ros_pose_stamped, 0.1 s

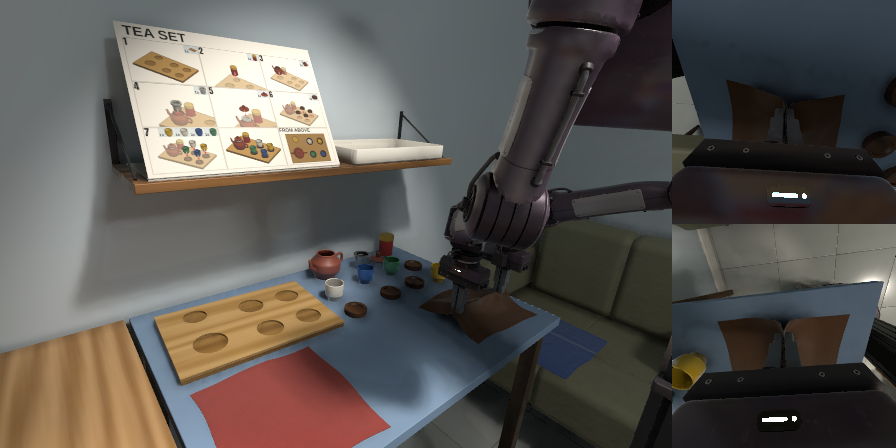R 328 -245 39, 0 0 -100, -100 1 0, 3. L 331 -53 38, 0 0 -100, 100 -1 0, 3. Base. Camera -109 695 502, 74 -59 -31, -61 -79 5
right_pose: {position: {x: 0.3285, y: -0.2452, z: 0.0389}, orientation: {x: -0.704, y: 0.710, z: -0.001, w: 0.002}}
right_gripper: {position: 0.0032}
left_pose: {position: {x: 0.3309, y: -0.0529, z: 0.0382}, orientation: {x: 0.711, y: 0.703, z: 0.001, w: 0.001}}
left_gripper: {position: 0.0030}
base: {forward: 0.0000, left: 0.0000, turn_left: 0.000}

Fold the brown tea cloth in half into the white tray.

right_pose: {position: {x: 0.3304, y: -0.2447, z: 0.0663}, orientation: {x: -0.708, y: 0.707, z: -0.002, w: 0.003}}
right_gripper: {position: 0.0000}
left_pose: {position: {x: 0.3292, y: -0.0514, z: 0.0655}, orientation: {x: 0.707, y: 0.707, z: 0.004, w: 0.002}}
left_gripper: {position: 0.0002}
base: {forward: -0.0001, left: 0.0001, turn_left: 0.000}
